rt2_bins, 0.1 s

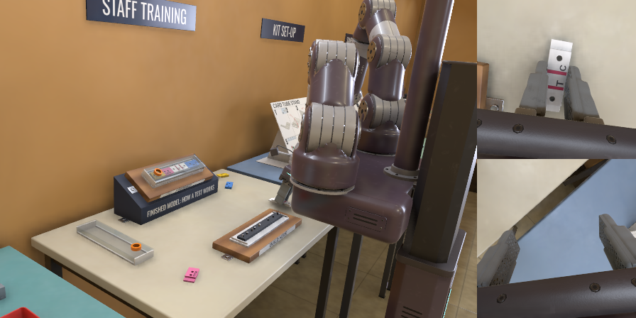R 304 -367 153, 36 11 -93, 84 -47 27, 94. L 315 -162 27, 33 2 -95, 3 -100 -1, 23. Base. Camera -216 936 500, 52 -81 -28, -82 -56 8

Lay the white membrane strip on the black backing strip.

0 128 128 128 128 128 128 0 128 128 145 128 128 127 208 128 128 128
